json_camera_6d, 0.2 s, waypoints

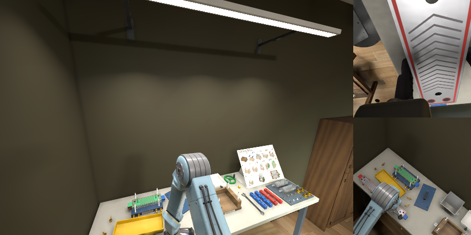R -18 648 600, 0 98 21, -29 -20 94, 67. Base. Camera 773, 0 -98 -21
{"arm": {"position": [-0.018, 0.648, 0.600], "rotation": [-0.958, 0.062, -0.280, -0.287, -0.204, 0.936], "gripper": 0.067}, "base": [0.000, 0.000, 0.000]}

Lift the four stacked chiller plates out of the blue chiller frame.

{"arm": {"position": [-0.017, 0.638, 0.594], "rotation": [-0.958, 0.063, -0.280, -0.287, -0.204, 0.936], "gripper": 0.067}, "base": [0.000, 0.000, 0.000]}
